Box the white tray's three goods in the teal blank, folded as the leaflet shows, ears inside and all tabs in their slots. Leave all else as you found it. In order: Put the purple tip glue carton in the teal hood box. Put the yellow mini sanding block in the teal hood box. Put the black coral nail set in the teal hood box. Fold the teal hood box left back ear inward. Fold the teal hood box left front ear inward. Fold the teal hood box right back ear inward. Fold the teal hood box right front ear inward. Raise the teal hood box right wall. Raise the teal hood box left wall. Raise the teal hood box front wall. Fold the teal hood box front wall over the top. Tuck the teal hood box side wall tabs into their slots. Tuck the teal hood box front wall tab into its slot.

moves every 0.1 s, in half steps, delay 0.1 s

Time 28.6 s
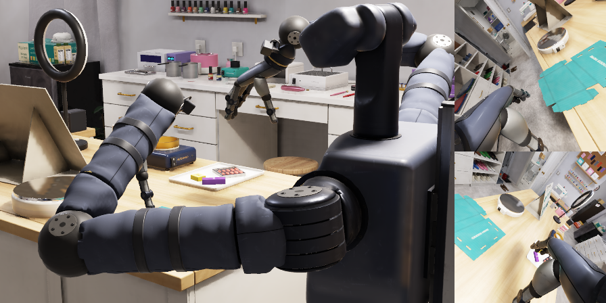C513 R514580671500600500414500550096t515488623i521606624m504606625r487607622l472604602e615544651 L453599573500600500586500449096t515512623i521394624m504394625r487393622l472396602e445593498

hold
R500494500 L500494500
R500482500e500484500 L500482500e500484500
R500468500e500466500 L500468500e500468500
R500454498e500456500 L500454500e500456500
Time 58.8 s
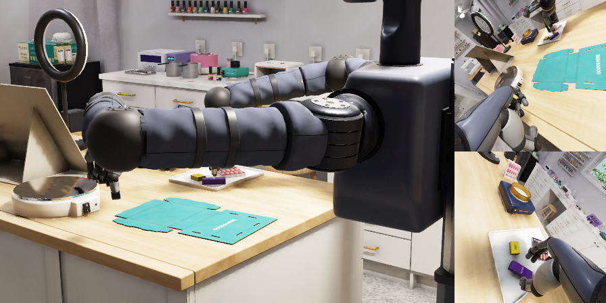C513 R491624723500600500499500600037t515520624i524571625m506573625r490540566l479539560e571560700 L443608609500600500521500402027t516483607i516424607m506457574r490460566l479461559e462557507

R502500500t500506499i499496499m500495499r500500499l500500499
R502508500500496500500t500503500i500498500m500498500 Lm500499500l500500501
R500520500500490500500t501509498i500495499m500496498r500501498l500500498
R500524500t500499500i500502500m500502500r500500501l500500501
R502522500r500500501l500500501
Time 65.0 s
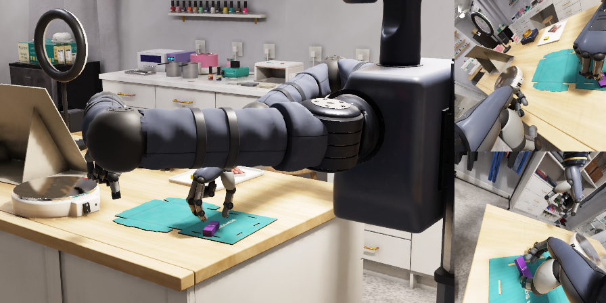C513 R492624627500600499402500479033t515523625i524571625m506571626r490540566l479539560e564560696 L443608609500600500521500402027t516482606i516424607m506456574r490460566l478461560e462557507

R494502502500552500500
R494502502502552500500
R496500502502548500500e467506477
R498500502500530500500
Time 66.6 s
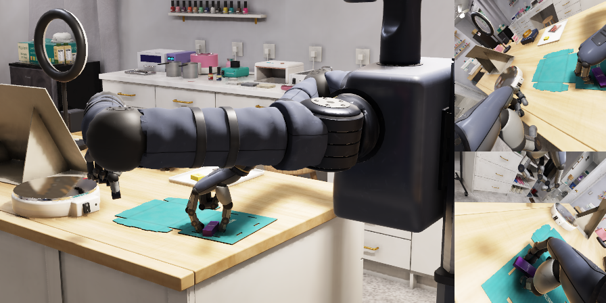C513 R491631627500600500402500522034t515522625i524571625m506571626r490540566l479539560e557567690 L443608609500600500521500402027t516482606i516424607m506456574r490460566l478461560e462557507

Rt500506500i500495500m500495500
Rt500513500i500488500m500488500
Rt500508500i500493500m500494500
Rt501509498i499497499m500497499r500500499l500500499
Rt501514496i499495498m500495497r500500497l500500497
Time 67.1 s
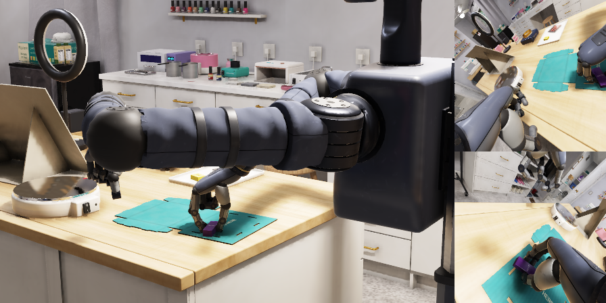C513 R491631627500600500402500522017t515531625i524564625m506563625r490540565l479539559e557567690 L443608609500600500521500402027t516482606i516424607m506456574r490460566l478461560e462557507

Rt502516495i499492498m500493497l501500497
Rt501514496i499492498m500493497r500500497
R500496500500496500500r500500497l501501497e500492500
R502478500500480500500e512474510
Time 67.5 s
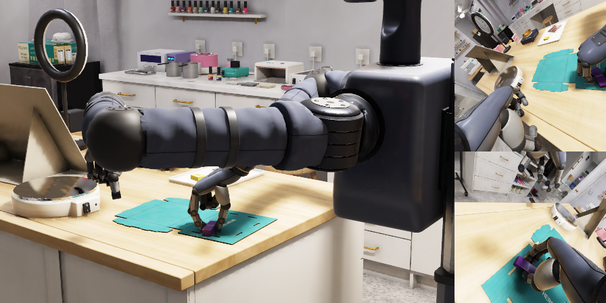C513 R491631627500600500402500520015t515532624i524563625m507562625r490540562l479539556e557566690 L443608609500600500521500402027t516482606i516424607m506456574r490460566l478461560e462557507

R502462500500460500500r500500497l500500498e525466521
R504466498500450500500r500501497l500500498e531466521
R506478498500448500500
R506490498500446500500r500501498l500501498
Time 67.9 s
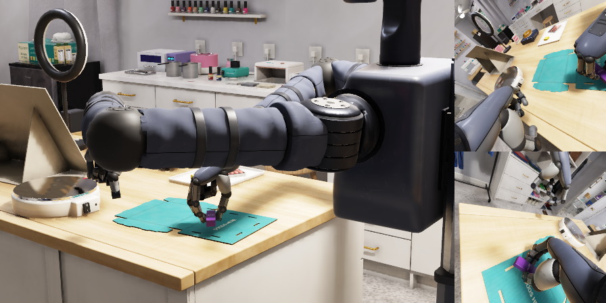C513 R492624627500600500401500486015t515532624i524563625m507562625r490541558l479540553e563560695 L443608609500600500521500402027t516482606i516424607m506456574r490460566l478461560e462557507

R506494496500446500500
R510498496500446500500
R510498496498446500500r499501499l500501499
R508500498498446500500
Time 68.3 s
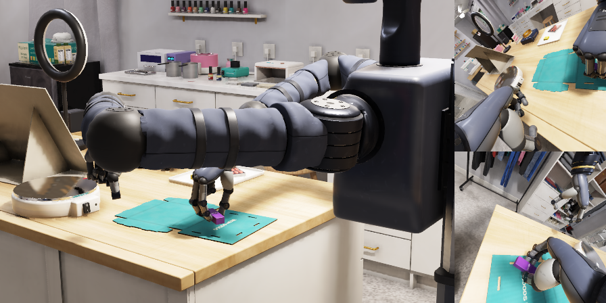C513 R494623626500600500417500444015t515532624i524563625m507562625r490541557l478541552e567557697 L443608609500600500521500402027t516482606i516424607m506456574r490460566l478461560e462557507

R506502498500446500500
R504508498500446500500r500502499
R502510498500450500500
R502506498500468500500
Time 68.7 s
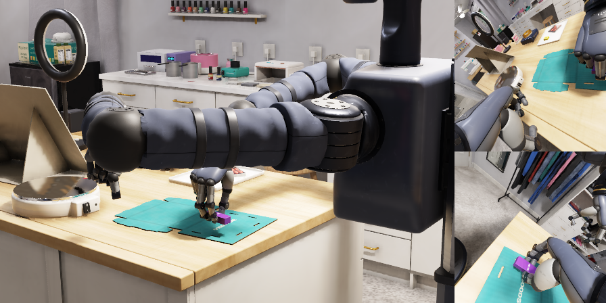C513 R494625626500600500441500419015t515532624i524562625m507562625r490543556l478541551e566561697 L443608609500600500521500402027t516482606i516424607m506456574r490460566l478461560e462557507

Re494502496
hold
hold
R500506500
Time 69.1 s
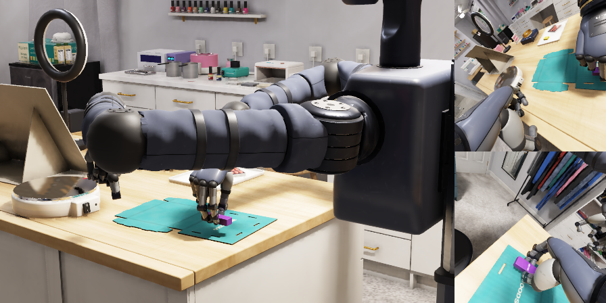C513 R494625625500600500446500416015t515532624i524562625m507562625r490543556l478541551e565561696 L443608609500600500521500402027t516482606i516424607m506456574r490460566l478461560e462557507

R500514502
R500518502
R500518500
R500520500
